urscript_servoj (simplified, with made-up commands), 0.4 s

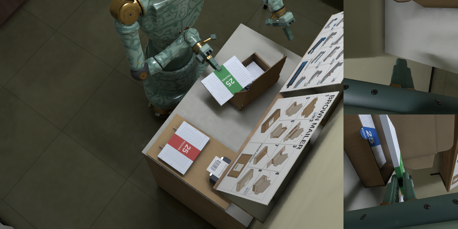R joints 33 17 -83 117 -18 -108 23, 425 -10 116, 99 3 -16, 16 0 99, 10. L joints 71 76 -84 124 44 -61 -3, 521 347 147, 76 1 -65, -65 -1 -76, 0. Torso joints 332. Base. Camera 1003 -632 1725, -31 18 -93, 61 79 -5
right: servoj([0.5711, 0.2946, -1.4563, 2.0393, -0.3177, -1.8849, 0.4043])
right: rq_move(232)
left: servoj([1.2469, 1.3330, -1.4596, 2.1624, 0.7619, -1.0563, -0.0477])
left: rq_move(255)
set_torso([0.332])
set_base([0.000, 0.000, 0.0000])

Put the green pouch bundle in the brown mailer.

right: servoj([0.6155, -0.0068, -1.4011, 1.7734, -0.2123, -1.8781, 0.3292])
right: rq_move(239)
left: servoj([1.2464, 1.3329, -1.4598, 2.1637, 0.7603, -1.0570, -0.0463])
set_base([0.000, 0.000, 0.0001])
